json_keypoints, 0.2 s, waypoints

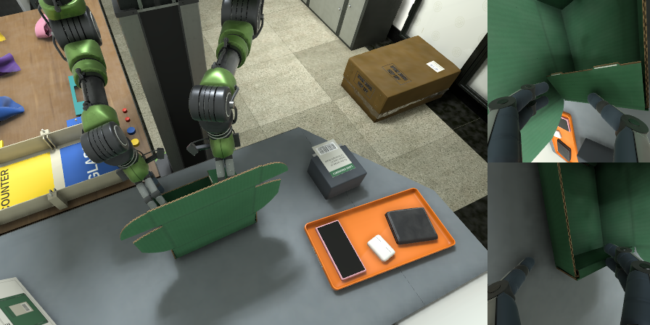R 423 -143 58, 50 29 -82, 85 2 52, 106, tips 0 -61 145, 12 60 147, -12 63 146. L 490 35 133, 59 -5 -81, -77 26 -58, 58, tips 0 37 145, 12 -38 147, -12 -38 146. Base. Camera 861 -61 821, -52 18 -84, 34 94 0
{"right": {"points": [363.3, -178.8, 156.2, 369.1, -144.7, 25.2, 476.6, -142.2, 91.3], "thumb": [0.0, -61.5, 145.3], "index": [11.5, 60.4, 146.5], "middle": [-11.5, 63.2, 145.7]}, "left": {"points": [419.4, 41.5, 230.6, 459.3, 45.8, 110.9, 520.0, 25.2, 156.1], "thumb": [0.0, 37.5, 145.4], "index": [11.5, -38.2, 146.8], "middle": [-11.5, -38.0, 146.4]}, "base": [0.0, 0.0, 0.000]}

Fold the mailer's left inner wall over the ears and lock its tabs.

{"right": {"points": [368.4, -180.0, 145.3, 369.9, -144.6, 17.9, 469.2, -143.0, 68.1], "thumb": [0.0, -61.7, 145.3], "index": [11.5, 60.9, 146.3], "middle": [-11.5, 19.3, 146.1]}, "left": {"points": [435.4, 16.3, 203.1, 462.5, 30.4, 80.5, 530.2, 16.2, 119.5], "thumb": [0.0, 38.0, 145.5], "index": [11.5, -38.6, 146.8], "middle": [-11.5, -38.7, 147.0]}, "base": [-0.1, 0.0, 0.000]}
